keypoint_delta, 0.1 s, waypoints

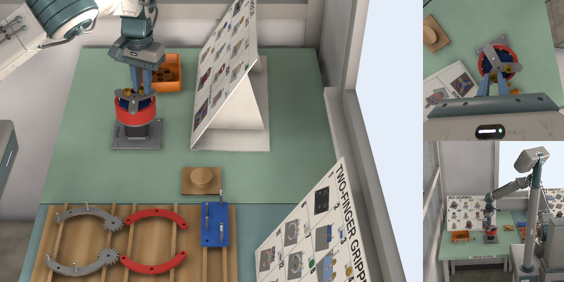R -166 972 1364, 1 100 0, -91 1 40, 17. Base. Camera 1104, 0 64 77, 100 0 0

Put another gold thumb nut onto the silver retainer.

R501502501491499500505499495 B500500500
